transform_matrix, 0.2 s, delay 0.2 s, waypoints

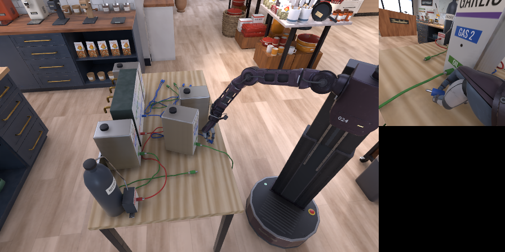R 310 -540 907, 25 45 -86, 90 -44 3, 5, tips 14 26 104, 13 50 105, 6 37 55, -8 34 50, -17 33 45. Base. Camera 996 -139 1830, -54 -44 -71, -63 78 0
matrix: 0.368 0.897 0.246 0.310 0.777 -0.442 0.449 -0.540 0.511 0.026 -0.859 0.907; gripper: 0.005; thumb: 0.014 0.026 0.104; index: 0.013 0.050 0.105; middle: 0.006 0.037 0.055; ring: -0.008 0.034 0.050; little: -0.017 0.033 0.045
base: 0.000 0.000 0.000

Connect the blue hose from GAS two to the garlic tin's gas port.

matrix: 0.367 0.897 0.245 0.311 0.776 -0.441 0.451 -0.541 0.513 0.025 -0.858 0.916; gripper: 0.000; thumb: 0.013 0.040 0.100; index: 0.015 0.036 0.100; middle: 0.006 0.037 0.053; ring: -0.008 0.035 0.048; little: -0.017 0.033 0.044
